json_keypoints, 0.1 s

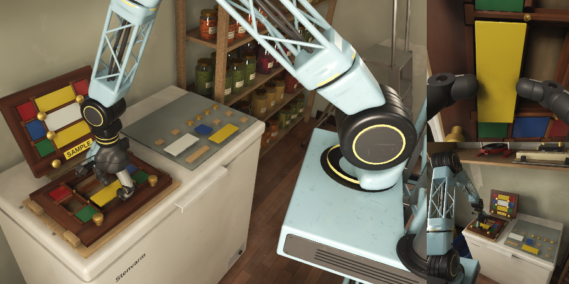R 674 66 909, 5 -1 -100, 96 -27 5, 39, tips 0 -32 159, 30 117 162, 0 30 161, -30 119 162. Base. Camera 141 690 1649, 28 -76 -58, -93 -37 4
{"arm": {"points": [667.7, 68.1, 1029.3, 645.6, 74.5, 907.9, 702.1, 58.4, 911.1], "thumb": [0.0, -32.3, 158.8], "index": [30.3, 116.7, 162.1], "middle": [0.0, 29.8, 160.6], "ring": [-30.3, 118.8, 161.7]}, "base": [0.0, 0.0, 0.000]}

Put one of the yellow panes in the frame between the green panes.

{"arm": {"points": [666.9, 66.9, 1025.7, 651.5, 71.5, 904.8, 693.6, 59.3, 906.9], "thumb": [0.0, -20.5, 153.7], "index": [30.3, 117.5, 161.4], "middle": [0.0, 12.7, 152.6], "ring": [-30.3, 119.5, 161.1]}}
